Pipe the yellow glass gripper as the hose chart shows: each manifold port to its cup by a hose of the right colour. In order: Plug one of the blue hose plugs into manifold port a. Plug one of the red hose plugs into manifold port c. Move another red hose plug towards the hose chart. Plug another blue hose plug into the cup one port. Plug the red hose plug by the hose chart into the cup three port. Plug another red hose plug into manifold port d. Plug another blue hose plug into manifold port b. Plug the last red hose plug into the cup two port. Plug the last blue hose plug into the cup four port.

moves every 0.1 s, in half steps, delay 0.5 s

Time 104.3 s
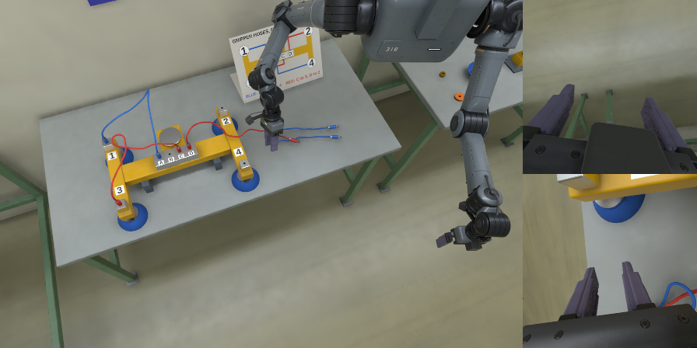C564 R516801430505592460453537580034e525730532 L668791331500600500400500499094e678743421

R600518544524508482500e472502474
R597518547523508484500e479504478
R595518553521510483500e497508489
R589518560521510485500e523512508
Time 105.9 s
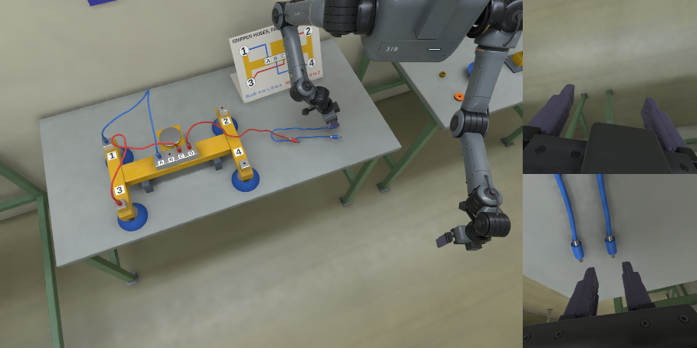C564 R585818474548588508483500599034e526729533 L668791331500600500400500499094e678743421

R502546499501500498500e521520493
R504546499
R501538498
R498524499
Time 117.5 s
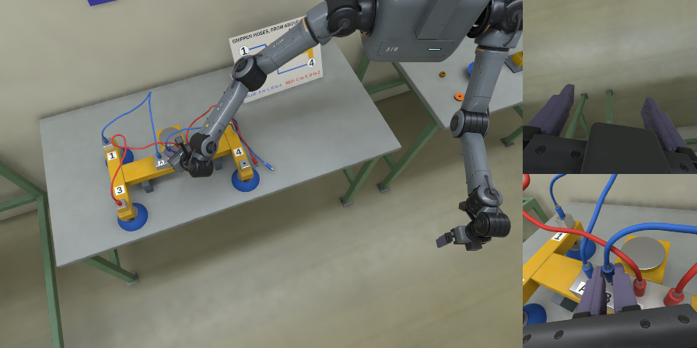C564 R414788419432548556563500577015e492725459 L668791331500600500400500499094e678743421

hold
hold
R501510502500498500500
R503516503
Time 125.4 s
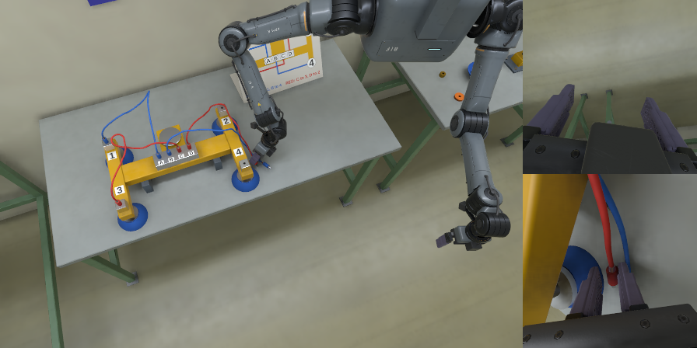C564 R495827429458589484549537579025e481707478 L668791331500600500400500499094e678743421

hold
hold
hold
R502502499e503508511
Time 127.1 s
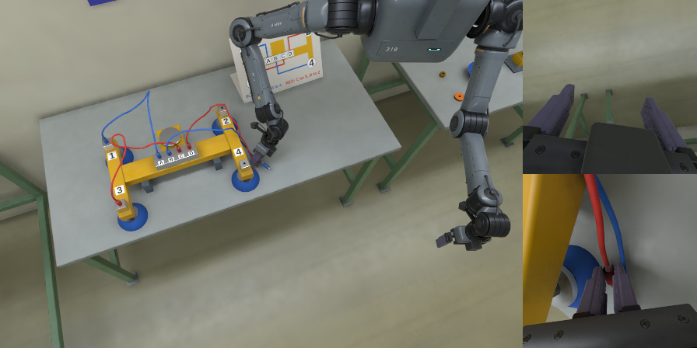C564 R496827429458589484549537579015e489718498 L668791331500600500400500499094e678743421

Re557536532
Re561536527
Re564536524
Re564536518
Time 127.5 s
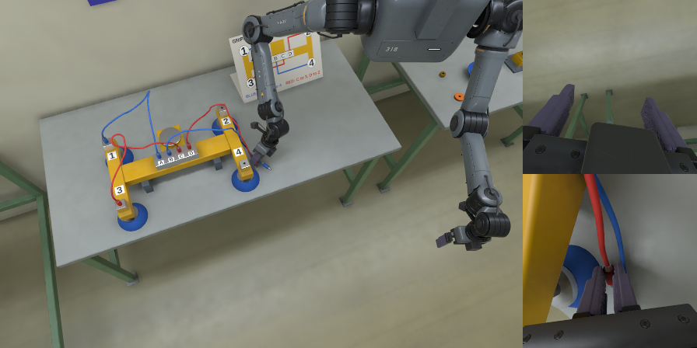C564 R496827429458590484549537579015e499726509 L668791331500600500400500499094e678743421

Re565536514
Re568534508
Re569532505
Re569532498
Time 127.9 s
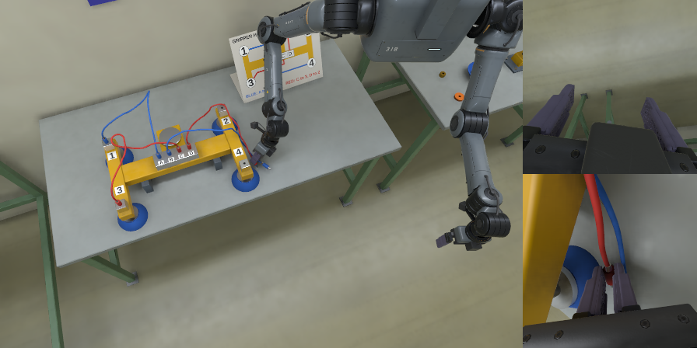C564 R495827429458590484549537579015e513734517 L668791331500600500400500499094e678743421

Re570530494
Re572528489
Re571528484
Re570526480
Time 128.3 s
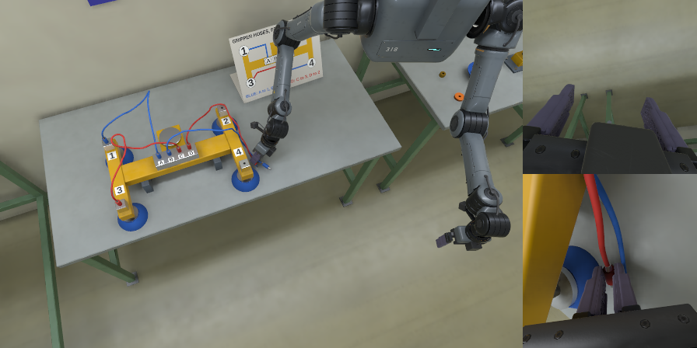C564 R495827429458590484549537579015e527741521 L668791331500600500400500499094e678743421

R504492499e552516485
R511474497e521502500
R511458497501496504500
R509448498503492511500
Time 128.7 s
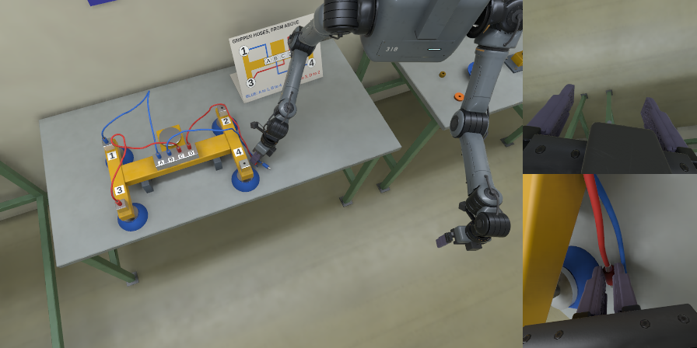C564 R495827429458589484549537579015e543748520 L668791331500600500400500499094e678743421

R504446507508486517500
R495450519511482522500
R486456529511480526500
R482460536513478528500e391446497
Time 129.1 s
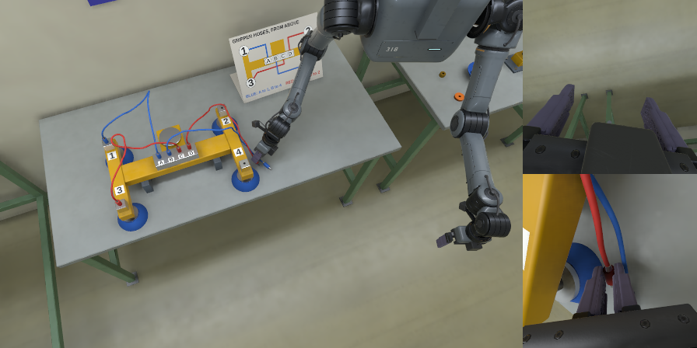C564 R497823429458589484549537579015e554751518 L668791331500600500400500499094e678743421

R478462542513480528500e421458493
R475464545513482528500e460472501
R473466546512482530500e507486521
R474466551514482531500e541492538
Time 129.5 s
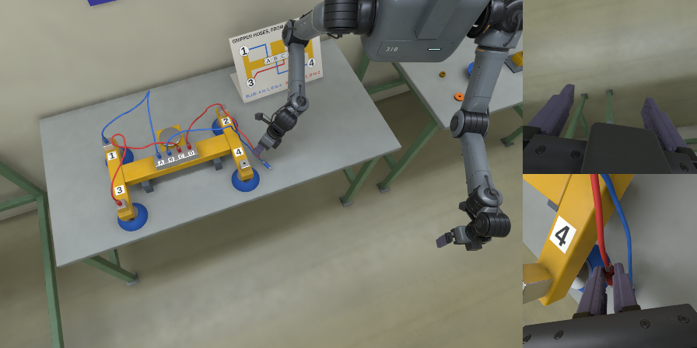C564 R497812432448583483533538586015e536743524 L668791331500600500400500499094e678743421

R477464554514484531500e557490549
R476462558514486531500e562482554
R477460562516488531500e569476557
R477458568519488530500e582470556
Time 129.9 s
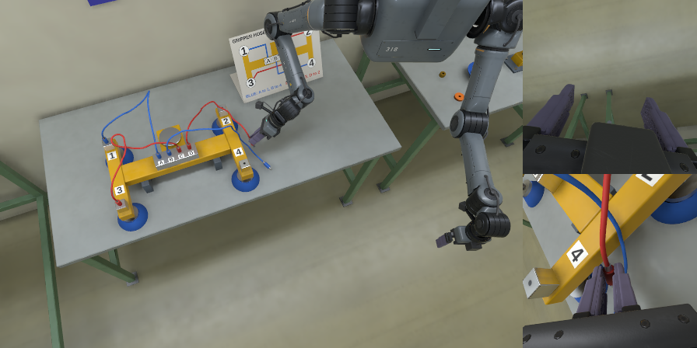C564 R492803441434572481511535593015e519733524 L668791331500600500400500499094e678743421

R476458572519492528500e581468551
R473460576520498524500e572470541
R471468567518502517500e553476527
R472478550514506510500
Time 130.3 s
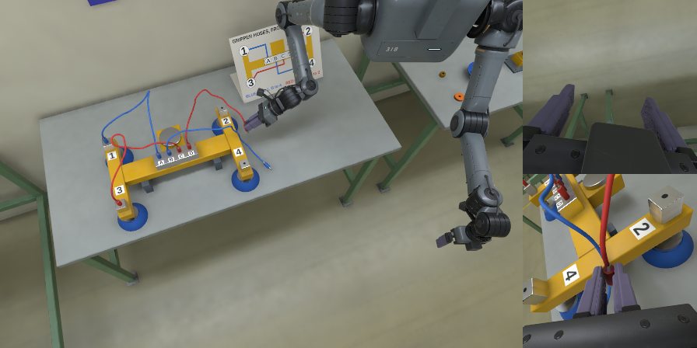C564 R488796452422560480494526596015e529729535 L668791331500600500400500499094e678743421

R477488529509506505500
R490496512
R499500502502500501500
hold
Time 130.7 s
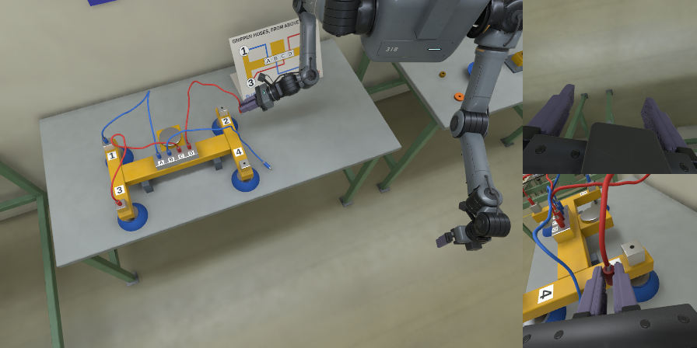C564 R481786470412544484485506599015e546722546 L668791331500600500400500499094e678743421

hold
hold
R477500500
R452500499499500502500
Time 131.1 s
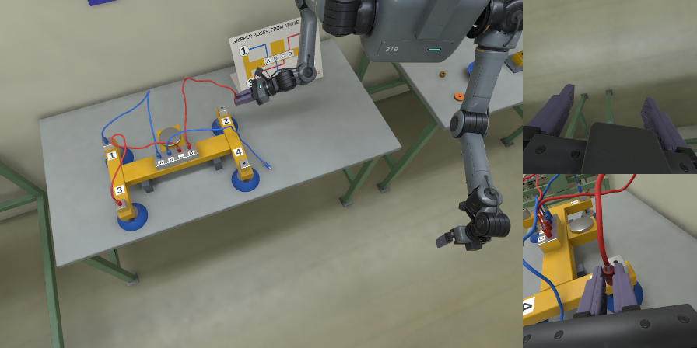C564 R477784475410542489488500599015e549720548 L668791331500600500400500499094e678743421

R440504500499500504500
R442508501
R456512500
R471512500
R485510500499500502500
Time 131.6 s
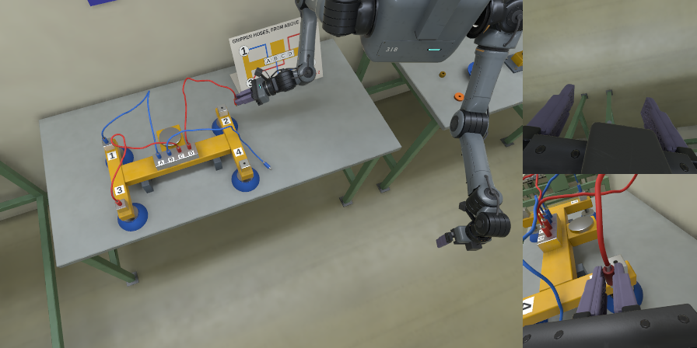C564 R476784475410542489488500599015e547720548 L668791331500600500400500499094e678743421

R496508501
R502508501
R502508501
R500506500
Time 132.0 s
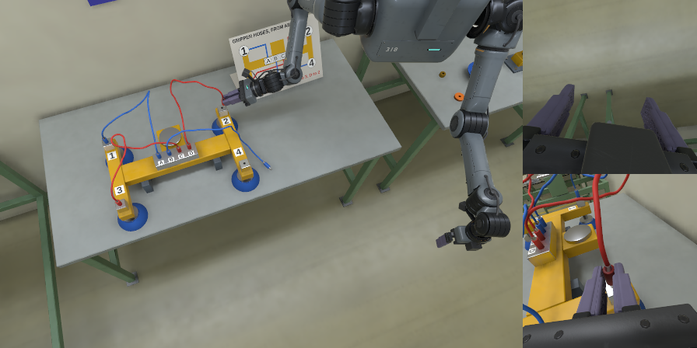C564 R464785475409540489488500599015e540719546 L668791331500600500400500499094e678743421

R500506500501500498500
R500508500
R500508500
hold
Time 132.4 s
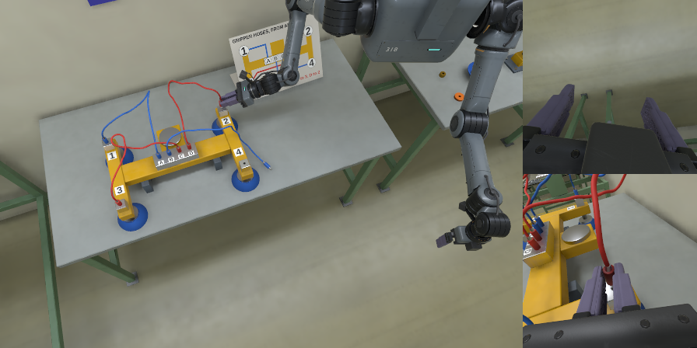C564 R462788475409540489488500599015e539721545 L668791331500600500400500499094e678743421

R502506501
hold
hold
R500510500500500500500
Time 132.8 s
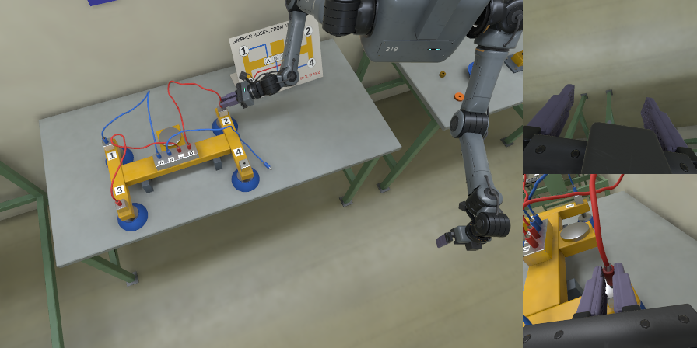C564 R462789475409541489488500599014e539721545 L668791331500600500400500499094e678743421

R502516501
R502520501502500501500
R503524503502500499500
R505530504502500494500
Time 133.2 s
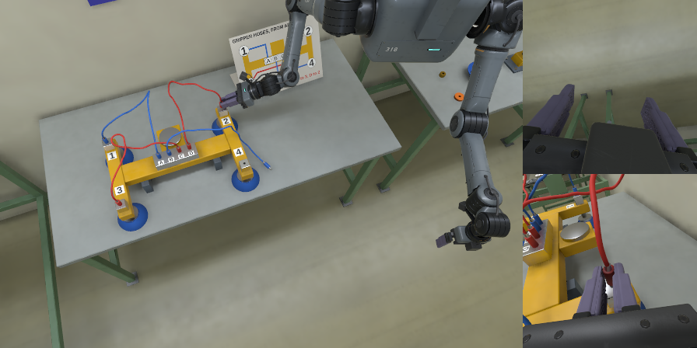C564 R462789475409540489488500599014e539721545 L668791331500600500400500499094e678743421

R507536504
R508536502
R508532502505500489500
hold
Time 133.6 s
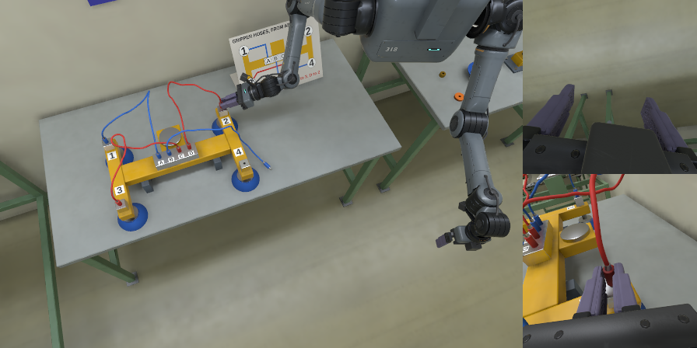C564 R461790475408537489488500599014e540723544 L667791331500600500400500499094e678743421

hold
R503516503502500492500
R499506502
R500500500499500496500
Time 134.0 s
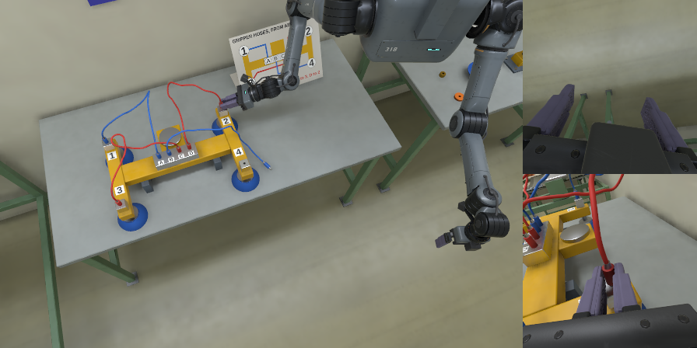C564 R461791475407536488488501599015e541725543 L667791331500600500400500499094e678743421

R498496499
hold
hold
hold
R502498501499500510500
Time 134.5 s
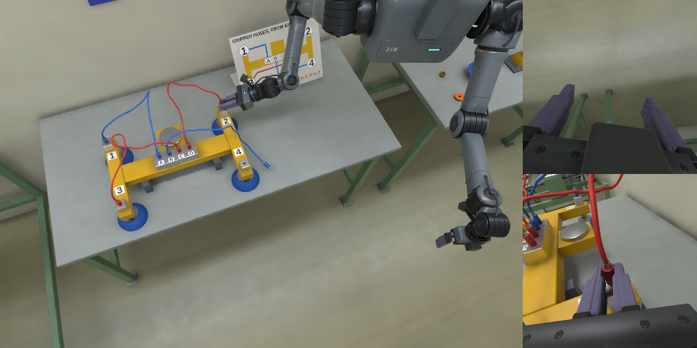C564 R461792475408538489488500599014e540724543 L668791331500600500400500499094e678743421

R504502501500500516500
R504512501
R503520503
R503530503503500497500
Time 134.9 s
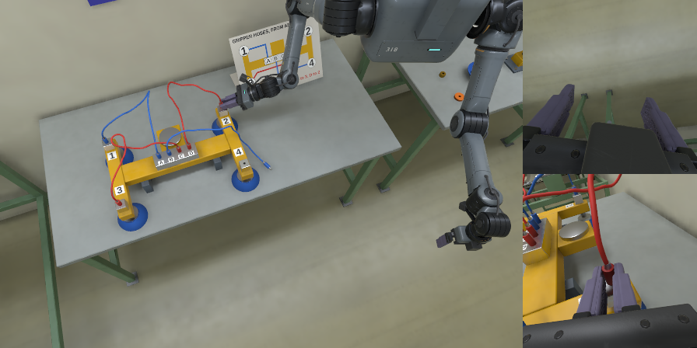C564 R461791475409539489488501599014e539723544 L668791331500600500400500499094e678743421

R505538504504500493500
R505530504
hold
hold
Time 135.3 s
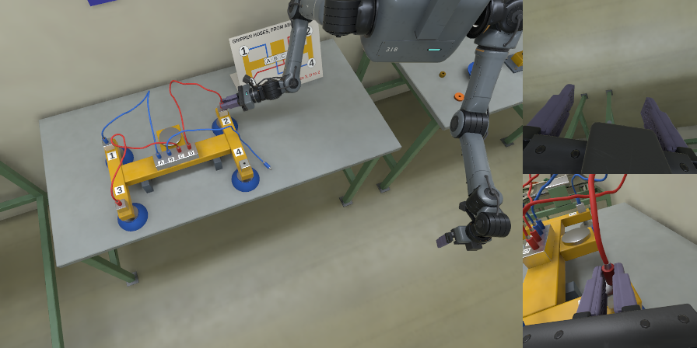C564 R462791475406531488488500599014e542727542 L668791331500600500400500499094e678743421

R503518503502500492500
R500506500502500494500
R500500500501500496500
R498498499
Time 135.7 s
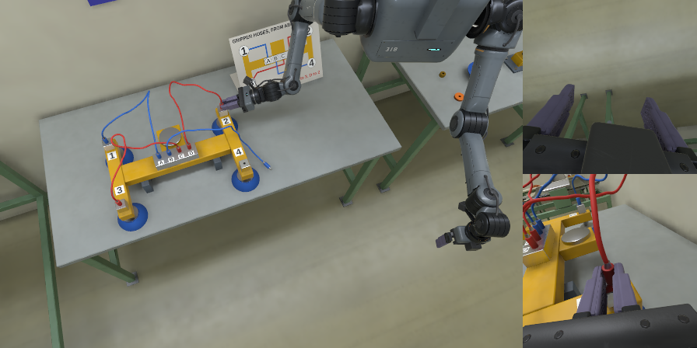C564 R462793475405529488488500599014e543729541 L667791331500600500400500499094e678743421

R498496499
hold
hold
R500496500499500502514
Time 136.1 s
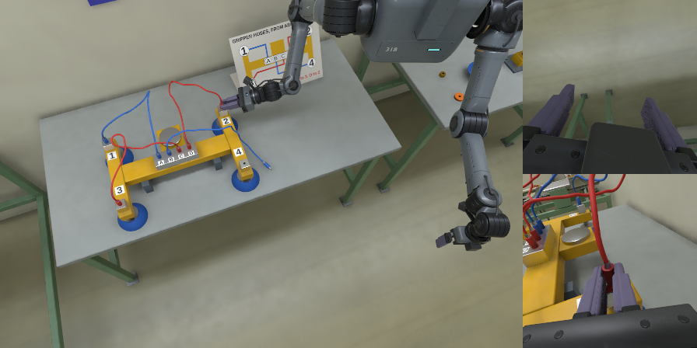C564 R462793475405530488488500599014e542728541 L668791331500600500400500499094e678743421

hold
hold
hold
hold
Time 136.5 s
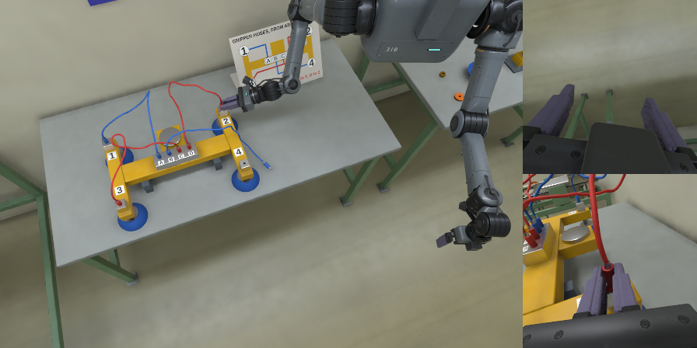C564 R461793475406531488488500599014e542728541 L668791331500600500400500499094e678743421

hold
hold
hold
R516496502500500500506
R534492503498500499500
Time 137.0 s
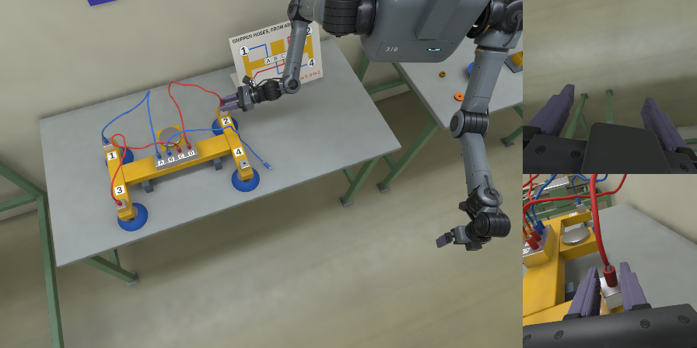C564 R461792475405530488488500599028e542728541 L668791331500600500400500499094e678743421

R546494500495502496500
R545498494488504492500
R536512481478506488500
R527524468473508486500
R527528462471506484500e503514488
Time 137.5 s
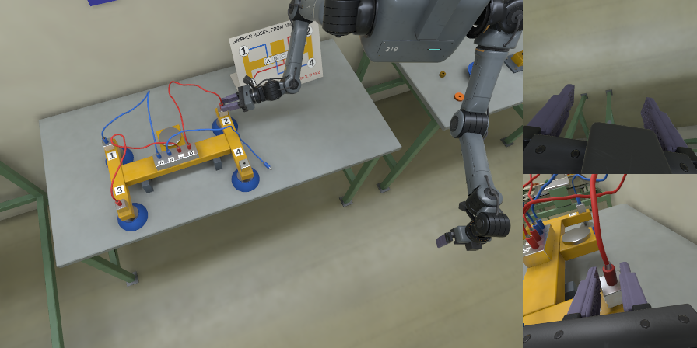C564 R463792475405530488488500599028e543728542 L668791331500600500400500499094e678743421

R529526462470506479500
R529522462471506477500
R532522461471504477500
R535520462473502476500
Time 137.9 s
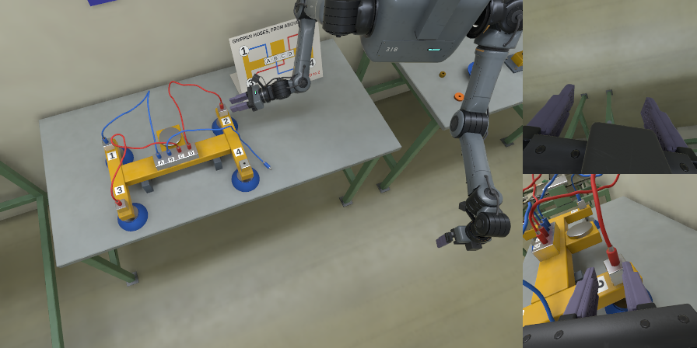C564 R471791475407534488490508599034e548728543 L668791331500600500400500499094e678743421

R535518462476502475500
R538518461476502473500
R538516459477500471500
R540514461479500469500
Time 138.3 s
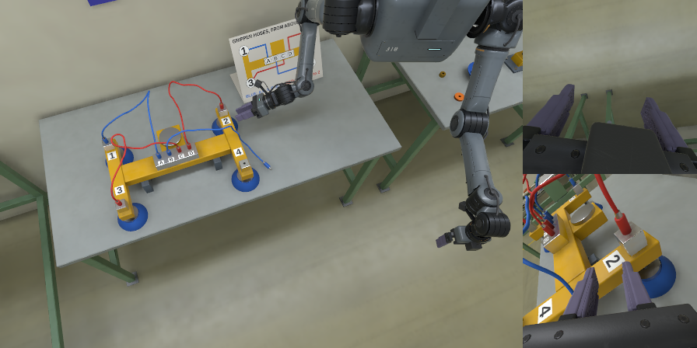C564 R478798465412545484499533594034e550730541 L668791331500600500400500499094e678743421

R540514461482500468500
R540516459484498467500
R538514461486498467500
R537514463489500466500
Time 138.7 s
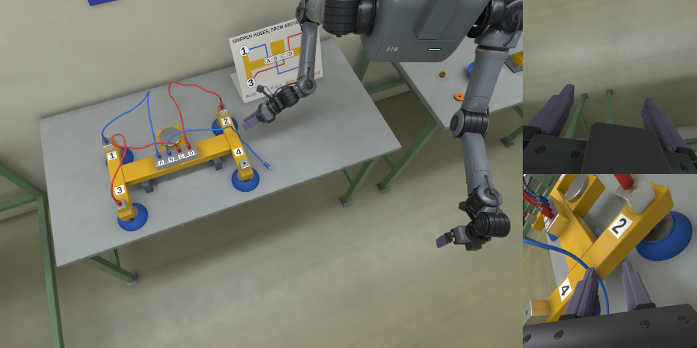C564 R487802456422557475510551586034e550730541 L668791331500600500400500499094e678743421

R538514461491500464500
R538516461496500464500
R535516462497500464500
R531516463500502463500
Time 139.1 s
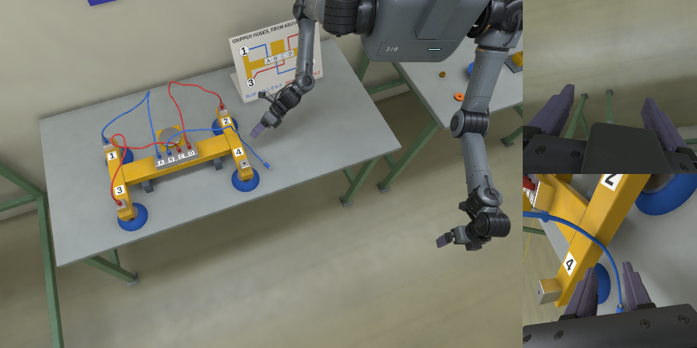C564 R495805449435568467521558578034e546727542 L668791331500600500400500499094e678743421

R529520464502502463500
R524522465504502464500
R522524467506504462500
R512524470510506465500
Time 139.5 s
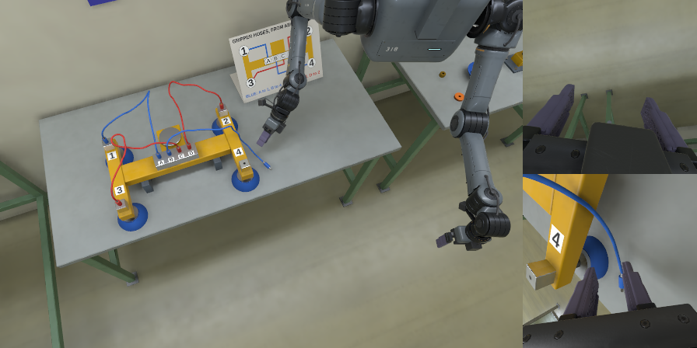C564 R504809439457582461539555574034e539726541 L668791331500600500400500499094e678743421

R505524474510506470500
R501520482509504475500
R499514487507504483500
R498508493505502491500
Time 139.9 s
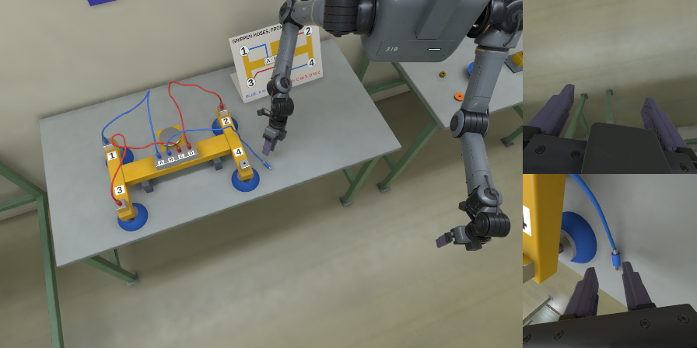C564 R511813431480591463553542574034e532731534 L668791331500600500400500499094e678743421

hold
hold
hold
R496512501500500494500
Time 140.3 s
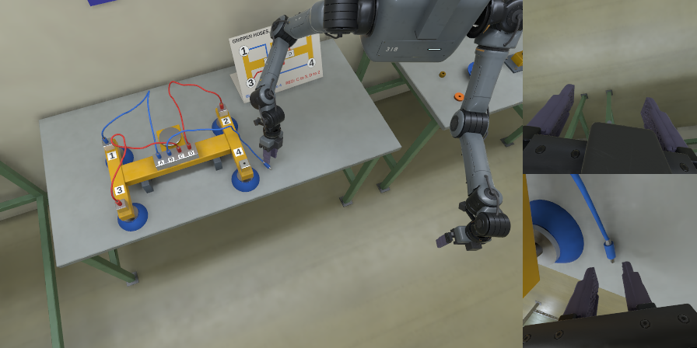C564 R512818426500595469564524573034e524739521 L668791331500600500400500499094e678743421

R492526500499500487500
R489534501500500484500
R491534502501500482500
R493530502
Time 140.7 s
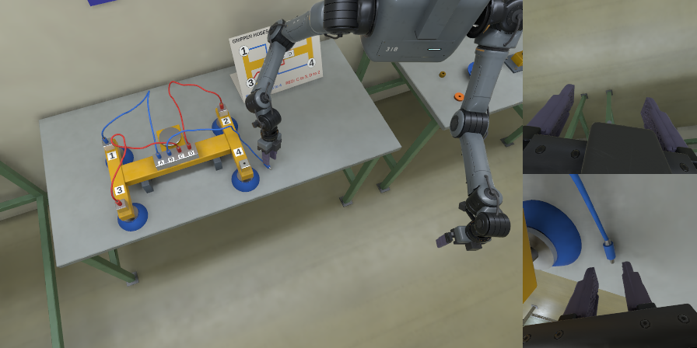C564 R512819425503596471565520573034e522740518 L668791331500600500400500499094e678743421

R495526503499500496500
R498520501
R498510499
R498504499
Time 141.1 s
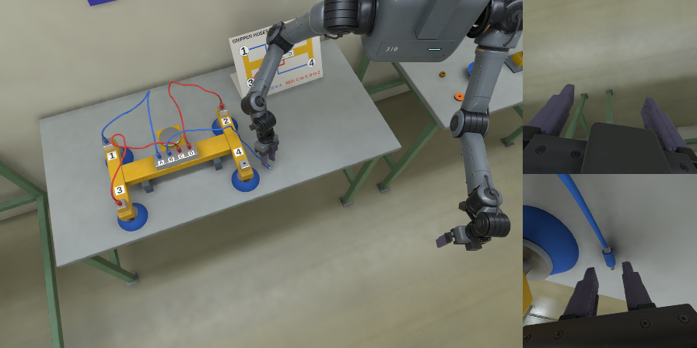C564 R511823425510595471566516573034e521741516 L668791331500600500400500499094e678743421

hold
hold
hold
R500500500500500500466
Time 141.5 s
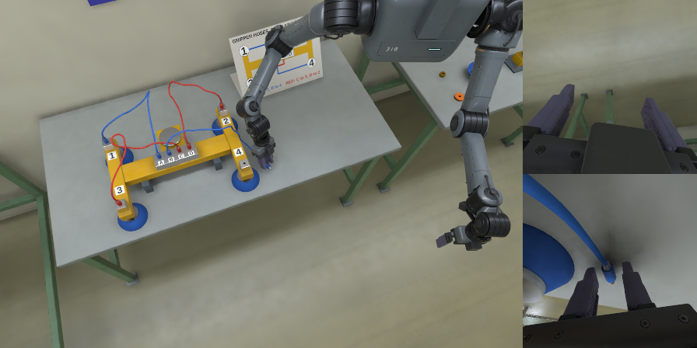C564 R510830425517594471567510573034e520742513 L668791331500600500400500499094e678743421

hold
hold
hold
hold
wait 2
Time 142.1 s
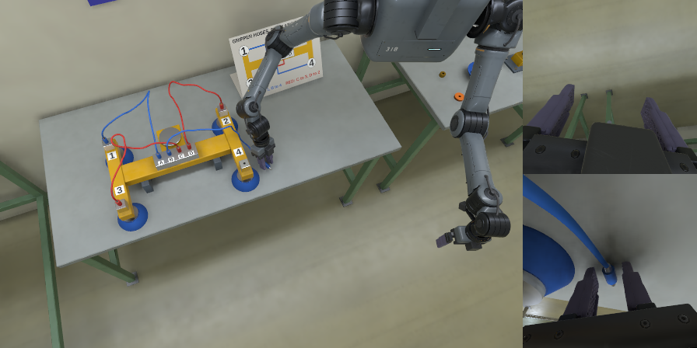C564 R509830425517594471567510573034e520742513 L668791331500600500400500499094e678743421

hold
R502480499
R504462499499498502500e498496508
R502462501500494506500e497494510
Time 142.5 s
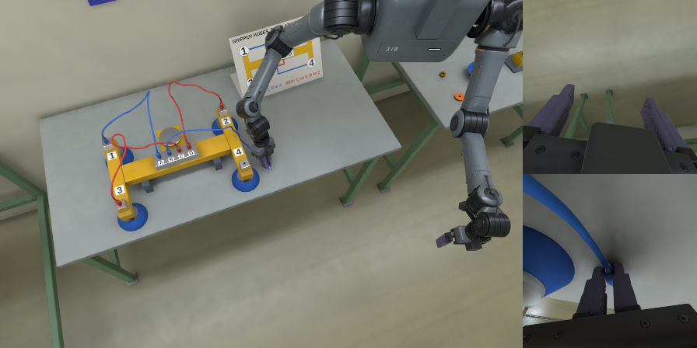C564 R509830425517594471567510573015e520742513 L668791331500600500400500499094e678743421

R502470501499488512500
R499476502499480520500
R497484503497476524500
R497486503497474526500
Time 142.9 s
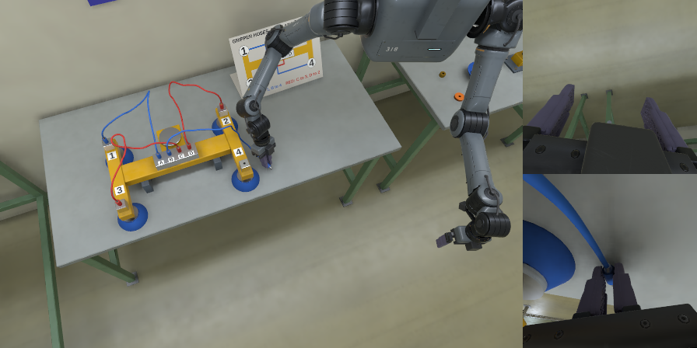C564 R510827425517594471567511573015e520742513 L668791331500600500400500499094e678743421

R497486503496474528500
R495486503496474528500
R497486503496476528500
R495484503496476528500
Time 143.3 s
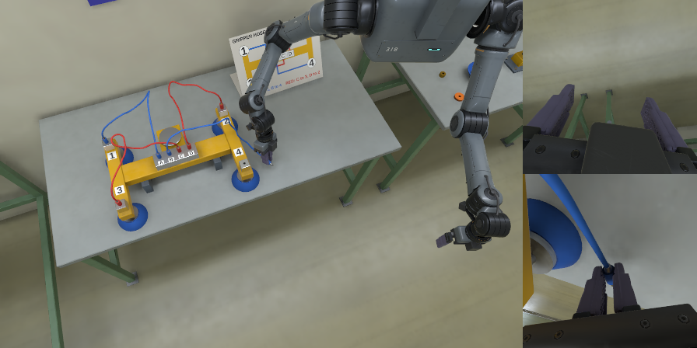C564 R510821425508596472556519581015e519739516 L668791331500600500400500499094e678743421

R495482503496476528500
R493482502496476530500
R494482500496478530500
R492480498496478530500
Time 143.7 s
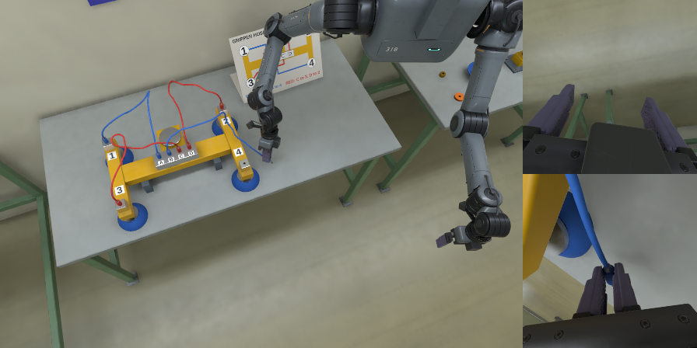C564 R509818426494595470534530589015e519735522 L668791331500600500400500499094e678743421

R493478496496478530500
R492478498497478532500
R492478498497478532500
R491476495497480532500e487494494
